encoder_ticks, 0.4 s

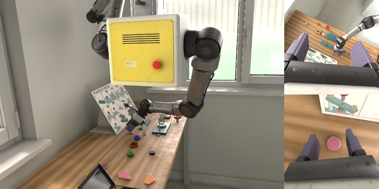R joints 28 -12 -71 63 -121 56 -59, 302 268 42, -27 62 -73, 92 40 0, 59. L joints 150 -5 125 113 -111 -100 37, 419 361 615, 33 -75 -57, -91 -40 0, 94. Torso joints 534. Base. Camera -1009 -395 620, 89 39 -25, 39 -92 -4
2361,1916,1235,2760,668,2688,1377,59,3756,1992,3473,3331,780,908,2468,94,534,0,0,2048

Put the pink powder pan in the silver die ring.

2372,1911,1205,2717,703,2649,1353,48,3756,1992,3473,3331,780,907,2468,94,534,0,0,2048
